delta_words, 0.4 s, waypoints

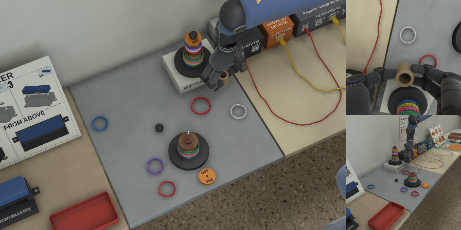R 113 1502 961, -2 100 0, -79 -1 -61, 29, tips 0 -26 158, 15 24 160, -15 26 160. Base. Camera 1584, -3 88 48, 100 3 0

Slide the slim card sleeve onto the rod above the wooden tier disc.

R left 8 up 96 near 18 tipaway 0 close 15t500507497i500494498m500493498 B500500500
